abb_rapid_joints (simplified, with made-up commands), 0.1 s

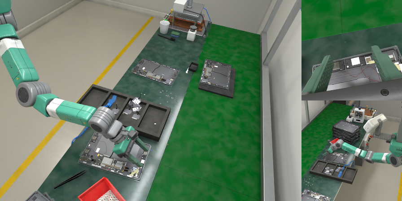R joints -141 -53 140 59 37 -57 172, 749 -211 40, 71 3 -70, 4 -100 0, 64. Torso joints 21. Base. Camera 871 -642 807, -18 68 -71, 94 33 8
MoveAbsJ [-141.1,-52.8,140.2,59.4,37.2,-57.3,172.4], v10, fine, tool0;
g_MoveTo 64.0;
Set_torso [21.1];
Set_base [0.0,0.0,0.0];

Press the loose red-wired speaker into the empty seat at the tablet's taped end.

MoveAbsJ [-137.9,-52.4,139.7,66.3,38.8,-62.7,171.9], v300, fine, tool0;
g_MoveTo 104.0;
Set_base [0.0,0.2,0.0];
